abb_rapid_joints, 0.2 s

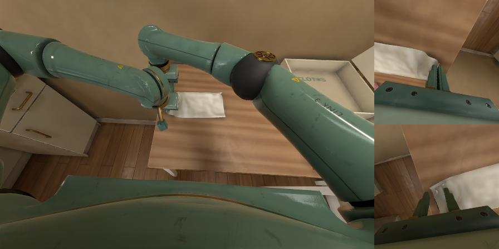R joints 91 -17 -89 47 111 -106 -83, 537 111 35, 2 -4 -100, -1 -100 4, 36. L joints 101 32 -107 127 87 -96 130, 442 101 44, 35 0 -94, 0 100 0, 3. Torso joints 247. Base. Head 3 64. Camera 168 4 460, 44 3 -90, 6 -100 0
T_ROB_R: MoveAbsJ [90.9,-16.5,-89.1,46.6,111.2,-105.7,-82.6], vmax, fine, tool0;
T_ROB_R: g_MoveTo 35.8;
T_ROB_L: MoveAbsJ [100.8,31.7,-106.9,127.0,86.8,-95.7,129.7], vmax, fine, tool0;
T_ROB_L: g_MoveTo 2.5;
Set_torso [246.8];
Set_base [0.0,0.0,0.0];
Set_head [3.3,63.6];

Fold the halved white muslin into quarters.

T_ROB_R: MoveAbsJ [89.4,-17.2,-89.8,45.8,109.7,-104.6,-83.0], vmax, fine, tool0;
T_ROB_L: MoveAbsJ [100.8,31.7,-107.0,127.3,86.7,-95.8,130.1], vmax, fine, tool0;
T_ROB_L: g_MoveTo 2.2;
Set_base [0.1,0.2,0.0];
